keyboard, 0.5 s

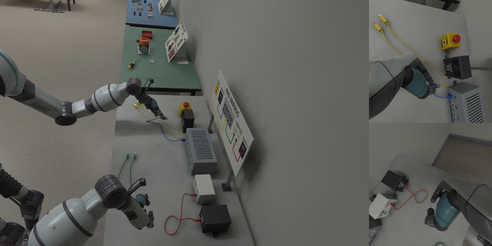R -19 916 516, 29 67 68, 36 58 -73, 8, tips 24 38 133, 26 79 136, 9 54 92. L -8 961 1149, 71 47 -52, 0 -74 -68, 0, tips 22 -42 153, 24 -71 155, 9 -56 79. Base. Camera 1885, 9 65 75, 99 -14 0

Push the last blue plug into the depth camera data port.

R> x1 L> d31 f28 w37 k20 q6 j4 x1 thumb 1 -1 -1
